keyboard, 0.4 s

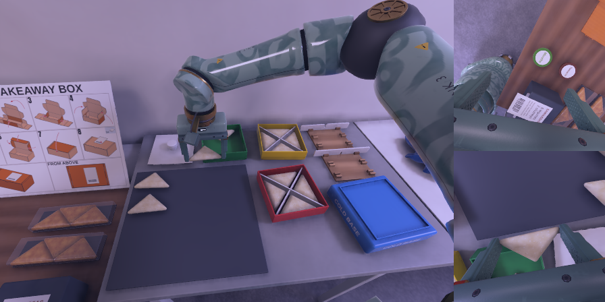R -58 395 372, -1 100 0, -99 -1 -11, 87. L -463 315 -69, 1 100 -1, -35 1 94, 110. Base. Head -21 46. Camera 470, 0 71 70, 100 0 0

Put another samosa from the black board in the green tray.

R> d43 f3 w52 q1 x3
